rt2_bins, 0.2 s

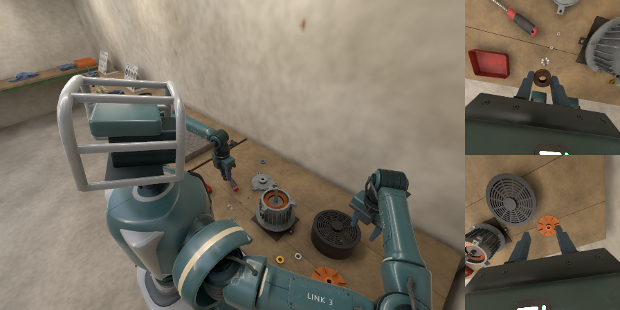R 476 -361 253, 0 1 -100, -16 -99 -1, 50. L 358 185 196, 1 -1 -100, 1 -100 1, 34. Base. Camera -29 -423 869, 46 64 -61, 76 -64 -10

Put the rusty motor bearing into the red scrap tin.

0 128 128 128 128 128 128 140 114 164 112 128 128 128 255 128 128 128
